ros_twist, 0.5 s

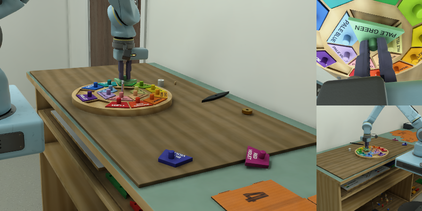R 505 184 836, 0 0 -100, 99 -11 0, 11. Base. Camera 3 -894 1126, 48 82 -31, 87 -50 4

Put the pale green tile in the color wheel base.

twist: {linear: {x: -0.001, y: 0.001, z: -0.027}, angular: {x: 0.00, y: -0.01, z: 0.06}}
gripper: {position: 0.000}
cmd_vel: {linear: {x: 0.000, y: 0.000}, angular: {z: 0.000}}
